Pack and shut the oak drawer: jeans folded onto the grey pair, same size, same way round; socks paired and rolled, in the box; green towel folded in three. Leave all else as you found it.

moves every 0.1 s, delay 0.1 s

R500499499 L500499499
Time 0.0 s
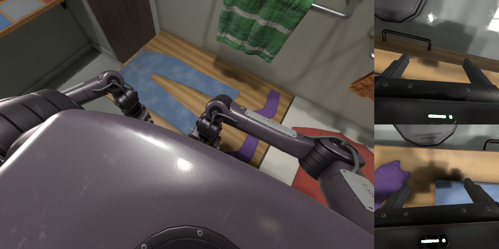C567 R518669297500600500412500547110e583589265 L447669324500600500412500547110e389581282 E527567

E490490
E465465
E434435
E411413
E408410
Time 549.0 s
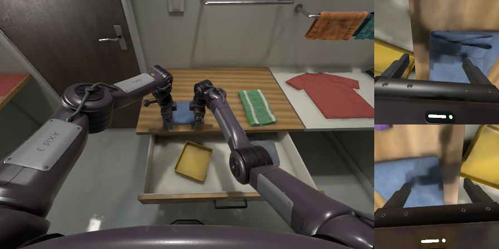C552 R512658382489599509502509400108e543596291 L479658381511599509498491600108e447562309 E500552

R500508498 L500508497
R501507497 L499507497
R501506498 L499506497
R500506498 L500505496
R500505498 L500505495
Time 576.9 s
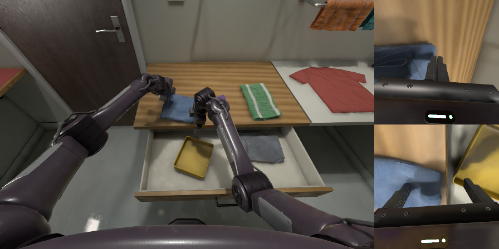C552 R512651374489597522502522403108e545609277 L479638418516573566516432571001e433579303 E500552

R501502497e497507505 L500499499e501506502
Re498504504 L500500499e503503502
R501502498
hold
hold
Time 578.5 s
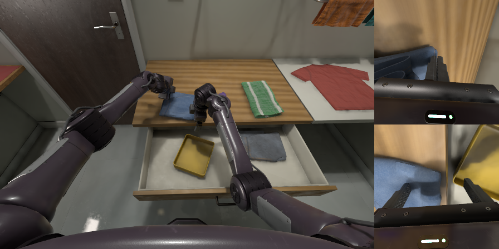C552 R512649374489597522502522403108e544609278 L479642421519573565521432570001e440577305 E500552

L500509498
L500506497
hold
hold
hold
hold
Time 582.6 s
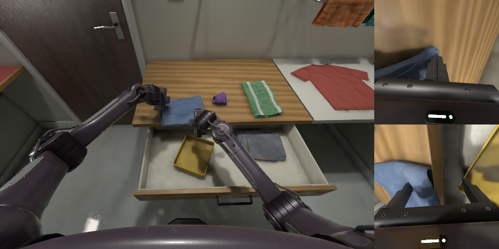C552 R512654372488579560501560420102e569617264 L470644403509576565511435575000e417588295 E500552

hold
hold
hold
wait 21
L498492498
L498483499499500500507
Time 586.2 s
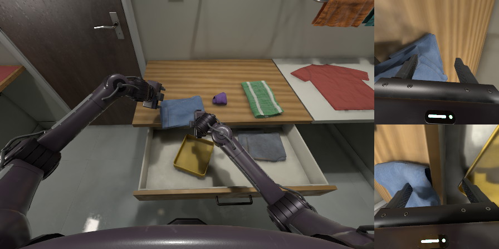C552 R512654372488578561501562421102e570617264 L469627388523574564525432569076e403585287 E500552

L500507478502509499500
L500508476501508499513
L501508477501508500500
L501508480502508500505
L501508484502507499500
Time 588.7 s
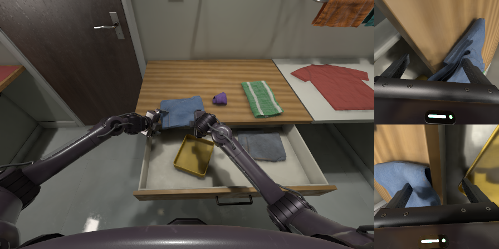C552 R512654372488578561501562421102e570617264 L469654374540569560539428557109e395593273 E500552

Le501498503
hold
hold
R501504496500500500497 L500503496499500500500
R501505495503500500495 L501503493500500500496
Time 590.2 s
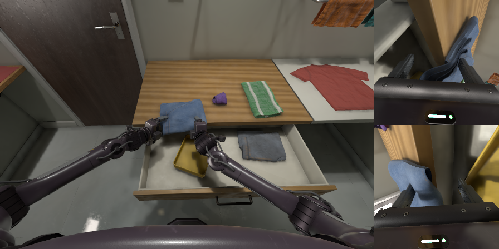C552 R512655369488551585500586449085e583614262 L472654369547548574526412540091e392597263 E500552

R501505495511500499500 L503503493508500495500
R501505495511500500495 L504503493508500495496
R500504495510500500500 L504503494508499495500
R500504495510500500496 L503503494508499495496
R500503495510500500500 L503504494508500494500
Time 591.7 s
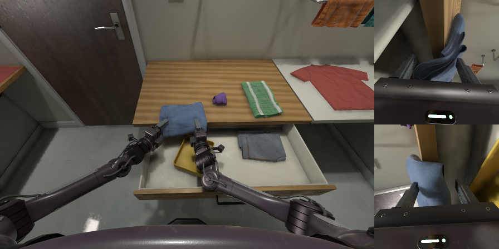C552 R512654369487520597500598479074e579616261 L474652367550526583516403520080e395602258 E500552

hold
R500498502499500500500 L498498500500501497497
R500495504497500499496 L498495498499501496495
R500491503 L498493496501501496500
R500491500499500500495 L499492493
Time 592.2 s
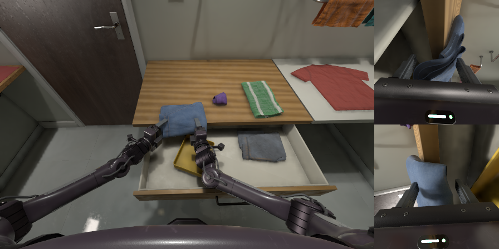C552 R512652369488523596501597477074e580615261 L474651365551524582512403521075e394601256 E500552

R501491497500500500500 L500491491502500499495
R501491495502500500500 L500491491503500499500
R501492492503500500495 L499492492503500498495
R501492491504500500500 L499493492503500498500
R500492491504500500495 L499494492504500498495
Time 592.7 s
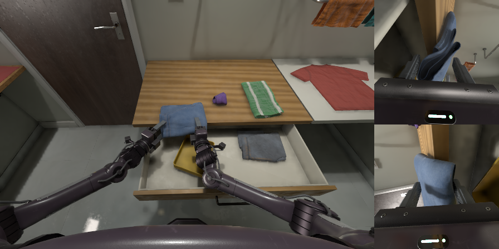C552 R512648367488520597501598480064e582615260 L473647361552519583509402516066e391600253 E500552

R500492492503500500500 L499494493504500498500
R501493494503500501495 L499495494503500498496
R501495495503500501500 L500497496502500499500
R501498497502500500496 L500498498
hold
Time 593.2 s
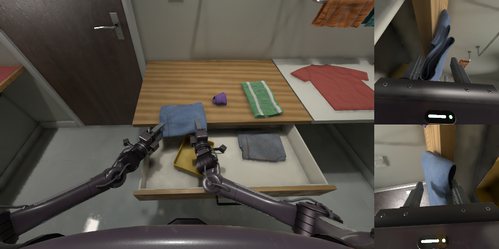C552 R512645364487515598501599485050e583615258 L472645359552513584507401512057e391600251 E500552

hold
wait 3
R502499499 L502500499
L503500500
hold
hold
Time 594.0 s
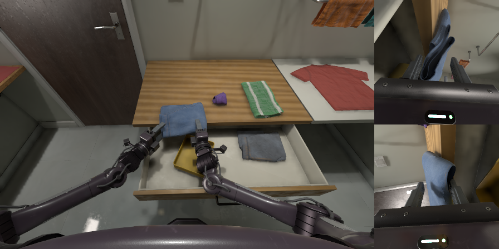C552 R512645364487515598501599485050e583615258 L473645359552513584507401512057e391601251 E500552

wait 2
R501500502500500500497 L501500503501500500497
R501500505500500500496 L502500508
R500500507 L503500511
R500500506 L503500511
R500500506 L503500510
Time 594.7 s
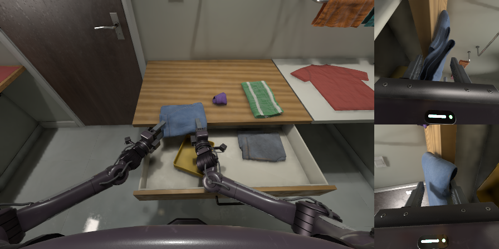C552 R512645367488515598501599485047e582615260 L474646363552513584507401511054e394602254 E500552

R500500506500500500496 L503500510500500500497
R500500506 L504500509
R500500505 L503500509
R501499503 L502499505
R501499501
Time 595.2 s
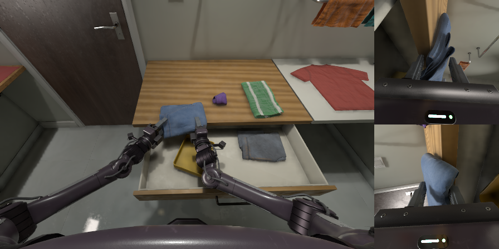C552 R512646370488515598501599485043e581615261 L475646368553513584506401511051e396603257 E500552

hold
hold
R501499500500500500494 L500499501500500500494
L500498501
R501500500
hold
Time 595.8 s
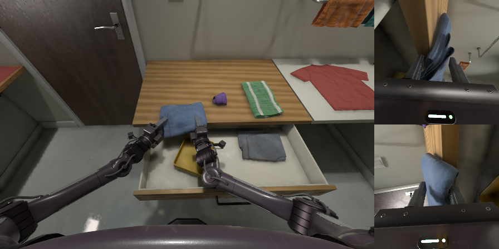C552 R512646370488516598501599484043e581615261 L475646368553514584507401512047e396603257 E500552

R501501499 L500497501501499500494
R501501499501500500494
L500497501501500500494
R500501500500500500494 L500498501
R500502499 L500498501501500500494
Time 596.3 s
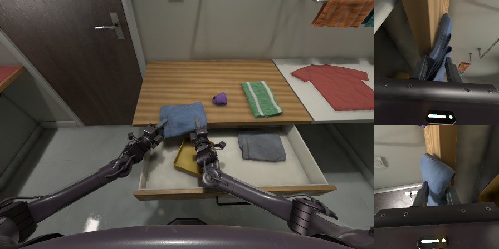C552 R512646370488516598501599484026e581615261 L475647368553514584507401512034e396603257 E500552

R501502499501500500494 L500499501
L500498501501499500494
R501501500500500500494
L500498502502500500494
R501500500500500500494
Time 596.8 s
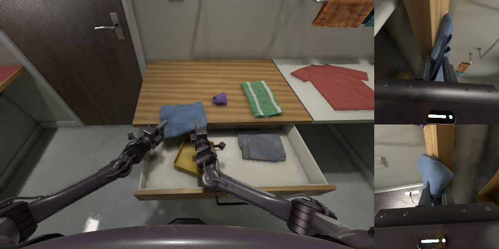C552 R512647370487515598501599485016e581616261 L475647368552514584507401512019e396603257 E500552

L500498502501499500494
R501500501
L500498502500500500494
R501499501500501500495
hold
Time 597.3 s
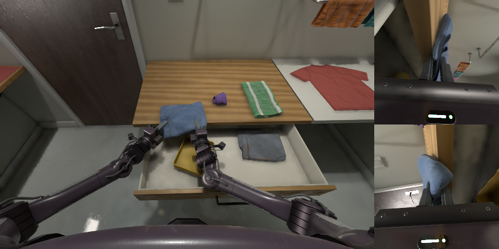C552 R512647370487515598501599485014e580616261 L475647368553514584506401512013e396603257 E500552

R501500501500500500504
L500499502501499500496
L500499502501499500504
hold
hold
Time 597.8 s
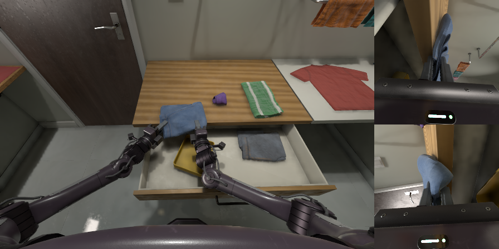C552 R512647370488515598501599485014e580616261 L475647368552513584506401512013e396604257 E500552

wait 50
R501496498499501501500 L500496499500500500500
R501493495498501501500 L500493496499500500500
R502492493498501500504 L500493493498501501504
R502491491498501500500 L501491492498501500500
R501490490498501500500 L500489492498501500500
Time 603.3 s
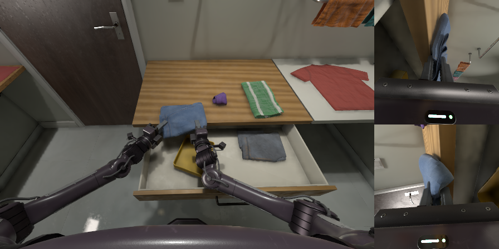C552 R512645367488518598500598482013e582615259 L475645366553515583507401514012e393601255 E500552

R501490490498501500500 L500489491498501500500
R501490490498501500500 L500489491498501500500
R502489489498502500500 L501489491498501500500
R502487488497502500500 L501487491497502500500
R502486488497503500500e502498500 L501487491497502500500
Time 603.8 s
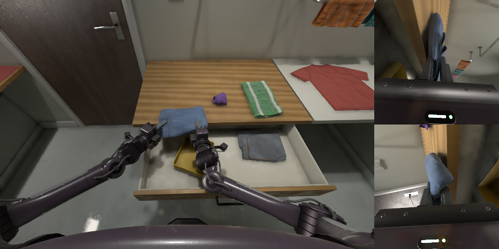C552 R513640362491523597500597477013e585615257 L475639362555519581507402519012e388597254 E500552

R502487488497503500500 L501486491498502500500
R502487488497503500500 L501487491498503500500
R502488488498503500500 L501488491498503500500
R502488488498503500500 L501488492498502501500
R502490489498503500500 L501489492498502501500
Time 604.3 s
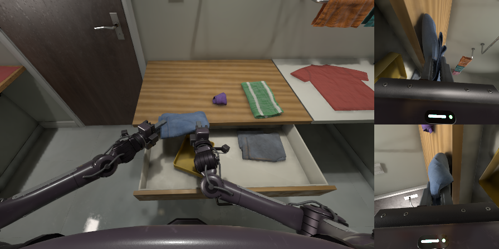C552 R513634356495528596499596472013e585616256 L476633357559524577508403524012e384591253 E500552

R502490490499503500500 L502490493499503500500
R502491490499503500500 L502491493499503500500
R502491490499503500500 L502491493499503500500
R502491490499503500500 L502492494499503500500
R503492490499503500500 L502492494499503500500
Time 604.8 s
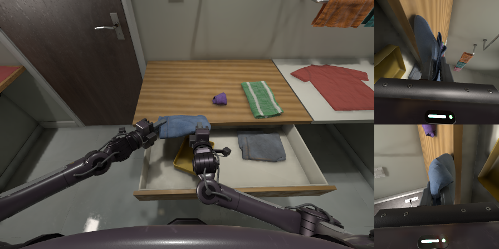C552 R514629351500531595497595469013e582617255 L476628354563526573509404526012e381587252 E500552

R502493491500503500500 L502493494499503501500
R502494492500503500500e490505494 L502493495500502501500
R502496494
R502498497500501500500
hold
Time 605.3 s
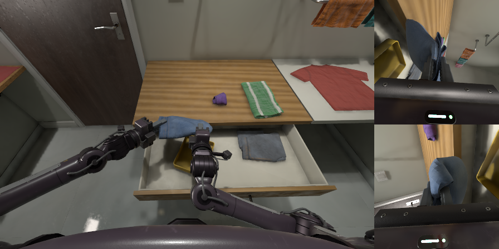C552 R514626347504532595496595468013e579619253 L477626352565527571511404527012e380585252 E500552

hold
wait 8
B500498499
B500491499
B500480500
R504499499 L503498499 B501469501
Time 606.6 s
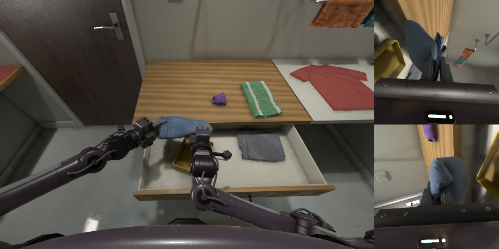C552 R515626347504532595496595468013e582619253 L478626352565527571511404527012e383585252 E500552

B501460500
B501452500
B501445500
B502440500
B502436500
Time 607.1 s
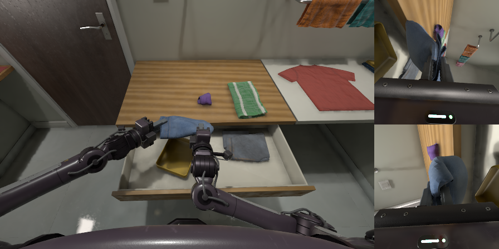C552 R515626347504532595496595468013e583619253 L478626352565527571511404527012e384585252 E500552

B502434500
B501434500
B501436500
B501439501
B501444501
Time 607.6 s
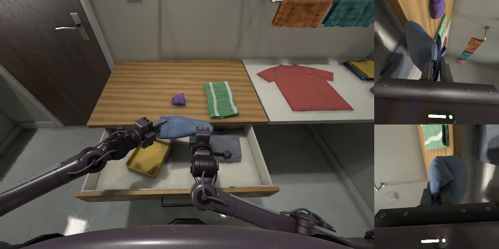C552 R514626347504532595496595468013e581619253 L477626352565527571511404527012e383585252 E500552

B501451500
B501460500
B501469500
B501479500
B500490500
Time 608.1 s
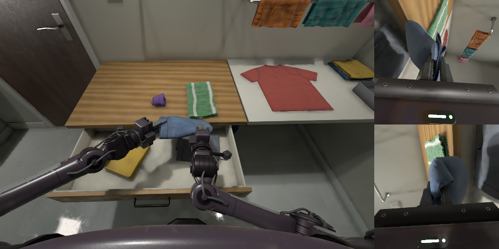C552 R514626347504532595495595468013e578619253 L477626352565528571511404527012e380585252 E500552

hold
hold
hold
hold
hold
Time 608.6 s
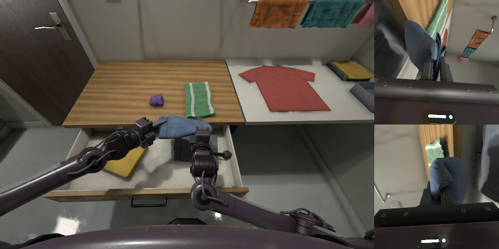C552 R515626347504532595496595468013e579619253 L477626352565527571511404527012e380585252 E500552

hold
hold
hold
L501499499
R502501499 L502501499
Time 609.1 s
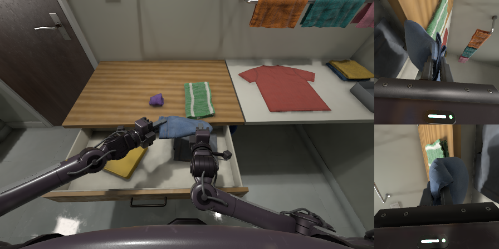C552 R514626347504532595496595468013e578619253 L477626352565527571511404527012e380585252 E500552

R506508497e503501491 L506508497
R510515496501500501500e506502482 L511515496500501501500
R512518496e511500485 L513518496
R513518498e514496492 L514518497500499501500
R515519502500498500500e518493496 L515519500501498500500
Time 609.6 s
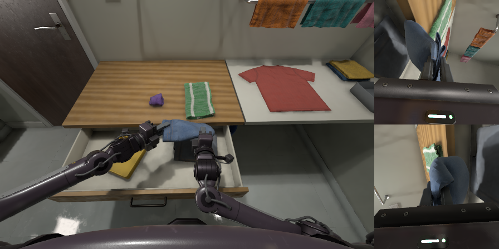C552 R518633346504532595495595469013e583618247 L482633351566528570512405527012e384591253 E500552

R516519505501497500500 L516519502501498500500
R516519507501497500500 L515519503501497500500
R515519508501497500500 L513518504501497500500
R511518509501497499500 L511518505501497500500
R508517510500497499500 L508517506500497500500
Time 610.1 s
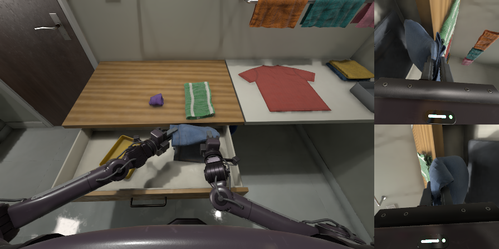C552 R526644350499530595497595470013e591615246 L489644353562527573510404527012e393601255 E500552

R506516509499497498500 L505515505499497500500
R504515505498497497500 L503514503
R502513498496499497500 L502513498497500501500
R501511491494500498500 L500512493493501501500
R500510486491501498500 L500510489491502501500
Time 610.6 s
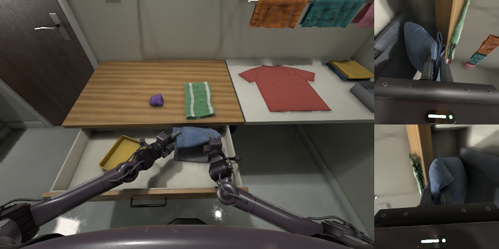C552 R528653353497535594502594466013e593614246 L491652355560530574510405531012e396604256 E500552

R500509484490501498500 L500509488491503501500
R500505490494501498500 L500505492494502501500
R500502496
hold
hold
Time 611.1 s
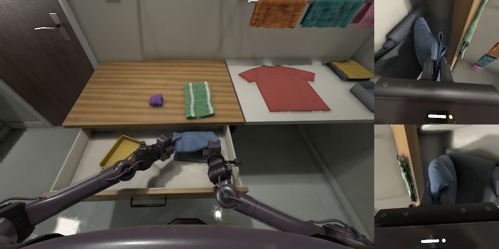C552 R528656348499544590504590456013e593614245 L492656351561539569512409540012e395603256 E500552

hold
hold
L499499499
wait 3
R500504493495500499500 L500505494495501500500
R500510486491501498500 L500510489491502501500
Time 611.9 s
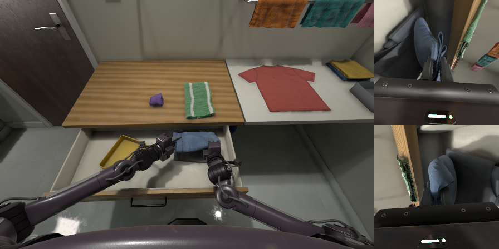C552 R528656348499545589504589455013e593614245 L491656351562539568512410541012e395602256 E500552

R501513484490501498500 L500512488490502502500
R500512486490500499500 L500512489490502502500
R501512490490500499504 L500512492490502501500
R501512492491500499500 L501511494491502501500
R501511493492499499500 L501510496492501501500
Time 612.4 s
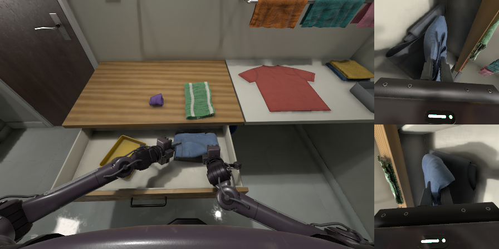C552 R528664341501562578506578438012e593614244 L491663346563553556516420558012e394601258 E500552

R501510494492499499500 L500510496492501502500
R501509496494500499500 L500509497493501501500
R500508497495500499500 L500508498495500501500
R501505498 L500505498
hold
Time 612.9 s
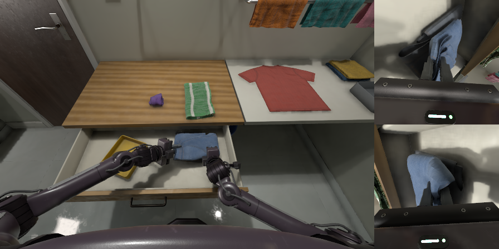C552 R528669339501570572508571430012e593614243 L491668344563560550518427565012e396602260 E500552

hold
R500499499
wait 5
R500501501 L500502502
R500503503499499500500 L500503504499500500500
R501504504 L500504504
